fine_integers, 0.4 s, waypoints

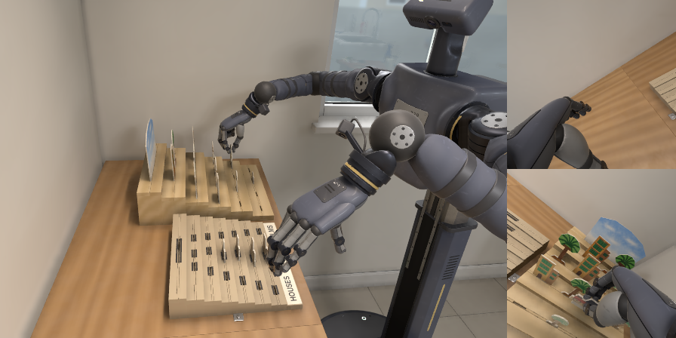R 478 -389 1014, 2 0 -100, 99 -16 2, 0, tips 15 40 124, 23 53 125, 7 54 125, -10 41 57, -22 41 52. L 556 351 1164, 0 0 -100, -100 0 0, 96, tips 15 12 123, 21 -106 124, 4 -106 125, -13 -107 122, -28 -104 102. Base. Camera 807 782 1549, -30 -84 -45, -95 31 6
47812,-38860,101394,23850,20261,235,0,1513,4023,12375,2346,5309,12512,654,5360,12460,-1037,4149,5696,-2173,4102,5173,55625,35061,116436,-22207,22215,13,9600,1511,1200,12309,2106,-10567,12423,400,-10620,12530,-1251,-10689,12155,-2811,-10439,10221,0,0,0

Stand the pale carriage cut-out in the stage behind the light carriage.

51498,-30561,102617,24032,20261,5,0,1693,5618,11745,2176,4524,12166,606,4764,12116,-965,4097,5719,-2167,4190,5080,55679,35206,116325,-22219,22222,6,9600,1511,1200,12309,2106,-10567,12423,400,-10620,12530,-1251,-10689,12155,-2811,-10439,10221,12,-2,-2
